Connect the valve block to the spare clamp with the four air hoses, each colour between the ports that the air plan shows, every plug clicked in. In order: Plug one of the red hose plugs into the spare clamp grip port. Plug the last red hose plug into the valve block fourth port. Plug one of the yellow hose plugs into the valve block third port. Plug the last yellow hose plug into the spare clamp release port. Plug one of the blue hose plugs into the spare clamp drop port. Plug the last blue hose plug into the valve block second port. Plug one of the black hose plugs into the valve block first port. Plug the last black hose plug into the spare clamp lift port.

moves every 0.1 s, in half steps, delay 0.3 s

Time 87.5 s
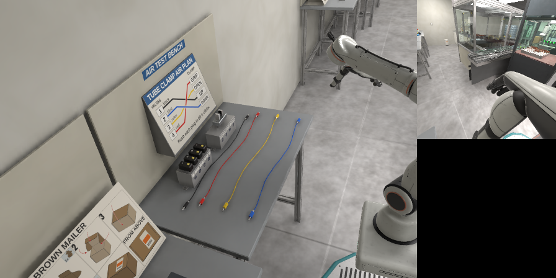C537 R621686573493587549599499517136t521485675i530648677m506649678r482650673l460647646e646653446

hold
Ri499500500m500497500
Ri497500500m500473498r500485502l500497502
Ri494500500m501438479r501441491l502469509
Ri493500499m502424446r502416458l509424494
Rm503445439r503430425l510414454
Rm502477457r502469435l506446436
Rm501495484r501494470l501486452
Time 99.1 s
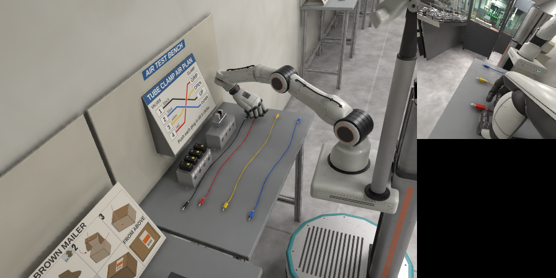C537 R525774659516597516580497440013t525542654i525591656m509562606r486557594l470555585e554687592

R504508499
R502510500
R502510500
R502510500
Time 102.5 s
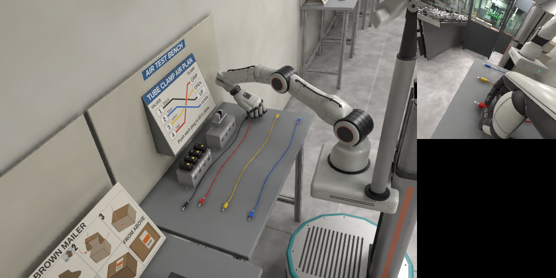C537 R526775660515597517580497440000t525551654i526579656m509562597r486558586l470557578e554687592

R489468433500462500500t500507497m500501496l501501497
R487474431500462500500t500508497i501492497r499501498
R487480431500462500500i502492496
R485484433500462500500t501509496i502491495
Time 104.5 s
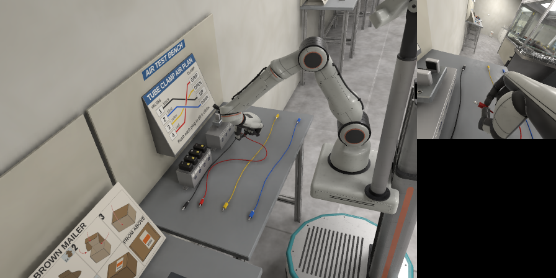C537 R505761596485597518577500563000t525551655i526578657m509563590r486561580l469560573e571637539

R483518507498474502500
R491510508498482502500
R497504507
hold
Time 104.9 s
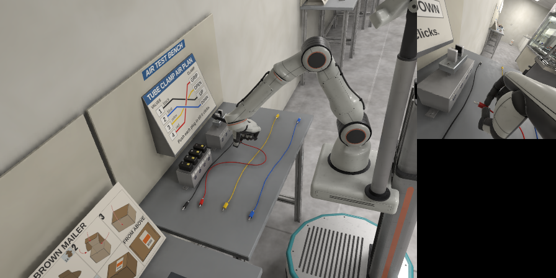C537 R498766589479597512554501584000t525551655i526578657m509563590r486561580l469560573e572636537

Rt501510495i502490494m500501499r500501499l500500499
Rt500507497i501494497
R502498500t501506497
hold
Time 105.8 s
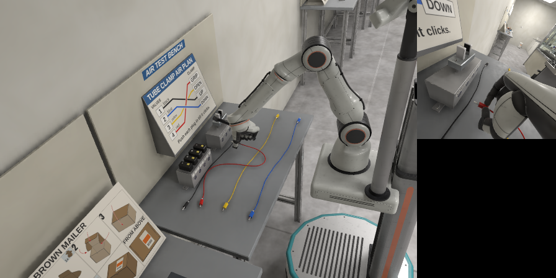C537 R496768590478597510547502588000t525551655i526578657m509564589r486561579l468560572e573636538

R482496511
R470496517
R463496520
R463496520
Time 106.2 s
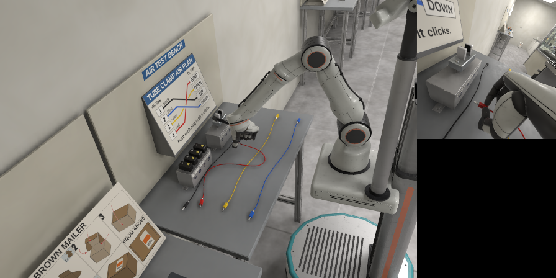C537 R495768591477597510547502588000t525551655i526578657m509564589r486561579l468560572e572636538

R470498517t500507497i501493496
R480498511t501508496i502492495
R489498506500498502500t500507497i501493496
Rt500506497i501494497
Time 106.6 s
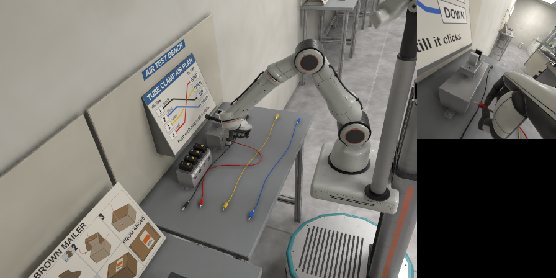C537 R487767595478597510547502588000t525551655i526578657m509564589r486561579l468560572e567639540

Rt501507497
Rt501508496i501492496
Rt501510496i502491495
Rt502513494i503488493m500500501l501500501
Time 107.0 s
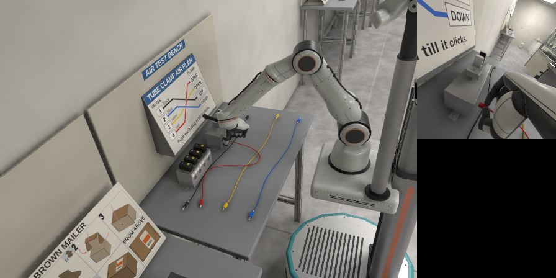C537 R485767596478597510546502589000t524551655i526578657m509564589r486561579l468560572e565640541

R494498503t503519490i504482489m500499501
R487498506500502500500t503521489i504479487
R481498509500504502500t503522488
R481498509
R481496509500502502500i505478486m500501499
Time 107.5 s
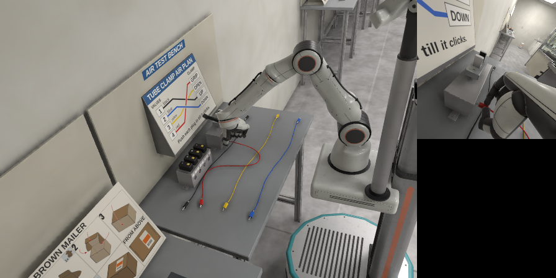C537 R485767596477597510546502589000t524552655i527578657m509564589r486561580l469560572e565640541

R481496509500502500500
R479498509
R481498507
R486496504500500502500
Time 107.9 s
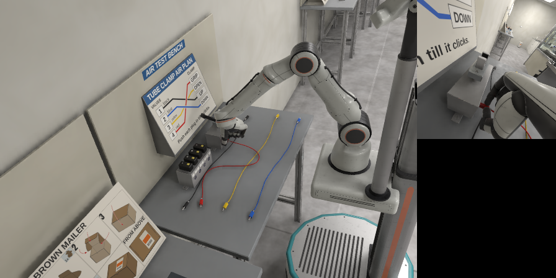C537 R483767597477597511549502587000t522552654i526578658m509564589r486561580l469560572e563642541

hold
hold
R492496503t506518491i504480488
R498496500t506516492i504482489
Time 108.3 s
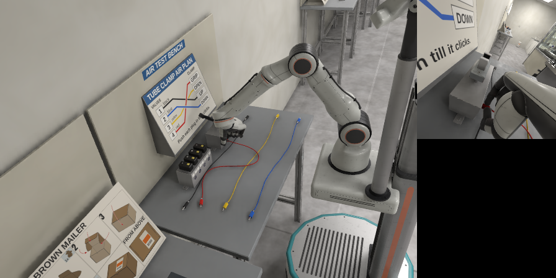C537 R481767598478597511550502587000t521553654i526578658m509564589r486561580l469560572e562642542

R504496497t505515493i503484490
R508496497t505513493i503485491
Rt504513494i503486492
R506498497t504512494
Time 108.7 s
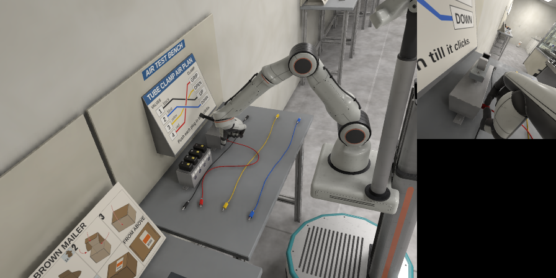C537 R481767598477597511549502587000t521552654i526578658m509564589r486561580l469560572e562642541

Ri502487492
Rt503512495i502487493
Rt502509496i502490495
Rt501503499i501497499
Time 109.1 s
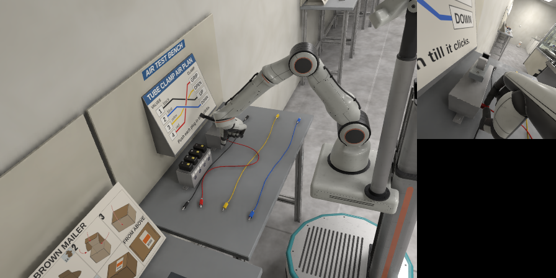C537 R482767598477597511549502587000t523552655i526578658m509564589r486561580l469560572e563642541

R502498500t500499500i501500500
Ri500501500
Rt500498500i500502500
Rt500497500i499503500
Rt500494500i499507499m500499503r500499502l500499502
Rt501490500i498512498m500499508r500500505l500500504
Rt501493500i499509499m500499508r500497508l500498505
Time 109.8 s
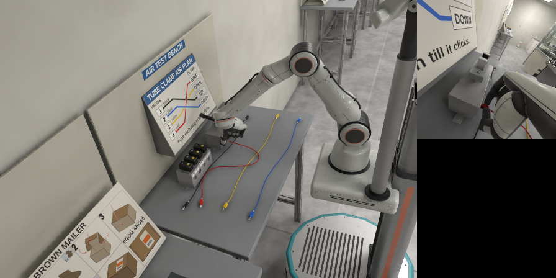C537 R482767598477597511549502587000t523551655i526580658m509564589r486561580l469560572e563642541

Rt501497500m499500509r500499504l501497508
Rm499499508r500496506
R502496500t501501500m500499507r500497505l501500503
R504486499m500500503r500498505l501500502
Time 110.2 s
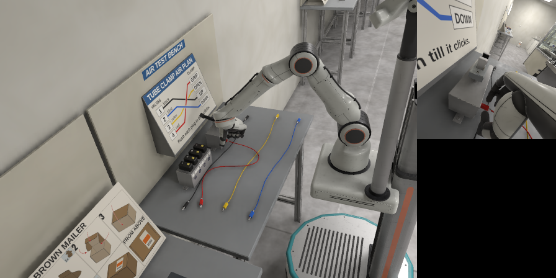C537 R482767598477597511549502587014t523542655i525591657m509563596r486560585l468559576e563642541

R509474494m500500502r500500503l501500502
R521466480500494500500r500501502
R530464463502486498500l500499502
R538470447501480496500m500500501
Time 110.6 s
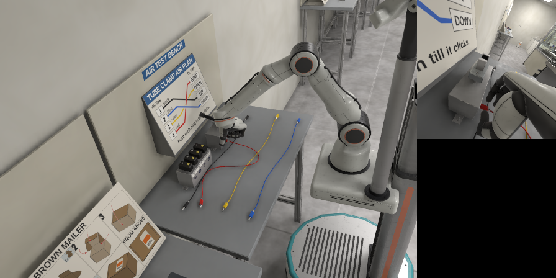C537 R482766597477597511549502587014t524542655i525592657m509562604r486556592l469556583e563641541

R540480437501476496500
R542490433501474496500l501500500
R545492426501470496500
R540494419501468496500
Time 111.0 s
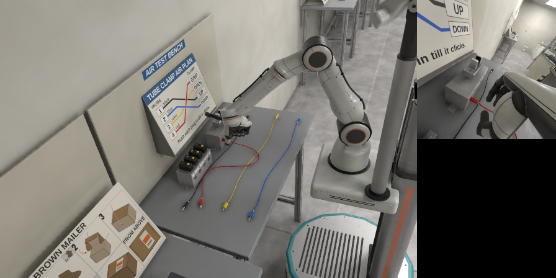C537 R489759588478597509539500592013t524542655i525592657m509562605r486557594l469555585e573635537

R534494411501466496500
R524496407501464496500
R511496403499462494500
R496496399499462494500
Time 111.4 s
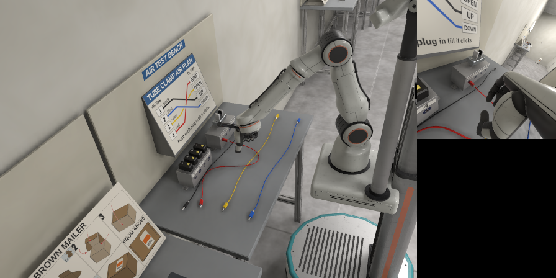C537 R496758573478597507519497598013t524542655i525592657m509562605r486557594l470555585e586630531

R484498399499462494500
R474500399499462494500
R464500400499462494500
R453502408499462494500
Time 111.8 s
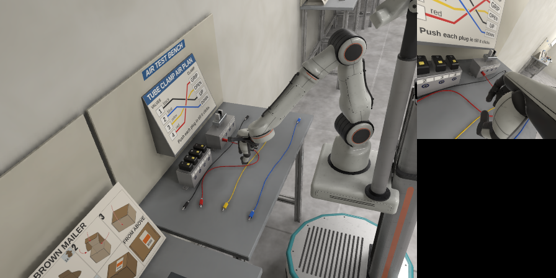C537 R498757549481598503488494599013t524542655i525592657m509562605r486557594l470555585e595628528

R444504416499460494500
R433508426499460496500
R425510435499462496500
R413514449499462496500
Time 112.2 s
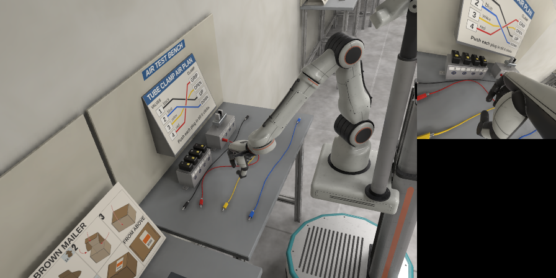C537 R491757530484599500464494593013t524542655i525592657m509562605r486557594l470555585e592629524

R405516461499462496500
R400520471500462498500
R405524477500462498500
R427534485500462498500
